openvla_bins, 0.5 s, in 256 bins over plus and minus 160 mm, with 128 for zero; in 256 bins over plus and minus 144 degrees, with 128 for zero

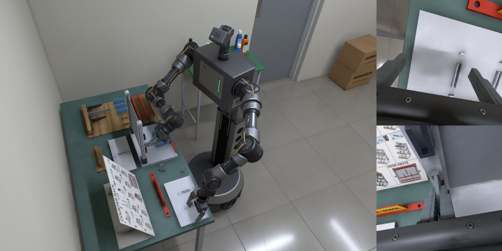R -225 107 1834, -72 65 24, -39 -67 64, 5. L 29 465 1673, -32 68 66, -37 -73 58, 110. Base. Camera 2428, 3 -70 -72

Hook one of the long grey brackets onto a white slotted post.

125 135 133 128 128 128 0 128 128 128 128 128 128 254 128 128 128
